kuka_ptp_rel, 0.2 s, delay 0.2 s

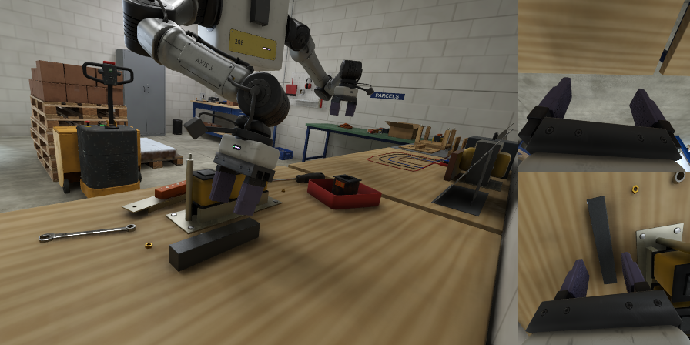R joints 61 35 -84 60 57 -75 -67, 618 -370 84, 5 -31 -95, -99 -17 0, 54. L joints -25 58 13 144 60 -104 39, 249 373 228, 0 0 -100, 0 -100 0, 94. Torso joints 528. Base. Camera 962 -583 252, -77 58 -27, 58 81 10

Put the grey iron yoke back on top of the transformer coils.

R: PTP_REL {A1 -1.13, A2 -0.95, A3 -0.02, A4 -2.83, A5 -0.27, A6 2.13, A7 -1.63}
